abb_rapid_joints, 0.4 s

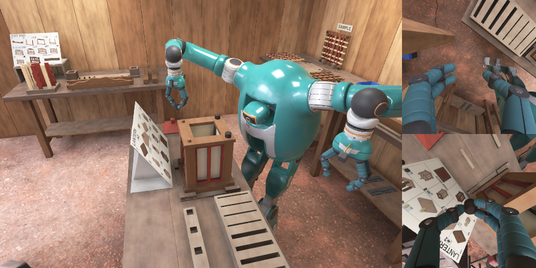R joints 101 93 -65 122 111 -95 -62, 374 -295 274, 0 0 -100, -44 90 0, 15, tips 0 -15 144, 12 17 145, -12 16 146. L joints 128 113 -99 113 -71 98 -63, 352 441 291, -1 0 -100, 1 -100 0, 49, tips 0 34 145, 12 -33 146, -12 -32 146. Torso joints 455. Base. Camera 989 567 766, -56 -63 -53, -75 67 -1
T_ROB_R: MoveAbsJ [100.6,93.3,-64.8,122.3,111.4,-95.2,-61.8], vmax, fine, tool0;
T_ROB_R: g_MoveTo 14.9;
T_ROB_R: Set_thumb [0.0,-15.5,143.7];
T_ROB_R: Set_index [11.5,16.6,145.3];
T_ROB_R: Set_middle [-11.5,16.5,145.9];
T_ROB_L: MoveAbsJ [128.2,112.6,-99.0,113.4,-70.7,97.7,-63.3], vmax, fine, tool0;
T_ROB_L: g_MoveTo 49.4;
T_ROB_L: Set_thumb [0.0,33.9,145.3];
T_ROB_L: Set_index [11.5,-32.6,146.1];
T_ROB_L: Set_middle [-11.5,-32.4,146.3];
Set_torso [455.0];
Set_base [0.0,0.0,0.0];

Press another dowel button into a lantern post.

T_ROB_R: MoveAbsJ [105.1,77.9,-63.9,115.9,110.7,-98.6,-51.6], vmax, fine, tool0;
T_ROB_R: g_MoveTo 0.5;
T_ROB_R: Set_thumb [0.0,10.7,129.6];
T_ROB_R: Set_index [11.5,-6.2,135.3];
T_ROB_R: Set_middle [-11.5,-7.7,134.9];
T_ROB_L: MoveAbsJ [128.2,112.7,-99.0,113.5,-70.6,97.8,-63.2], vmax, fine, tool0;
T_ROB_L: Set_thumb [0.0,33.7,145.3];
T_ROB_L: Set_index [11.5,-32.5,146.0];
T_ROB_L: Set_middle [-11.5,-33.1,146.2];
Set_base [0.0,0.1,0.0];
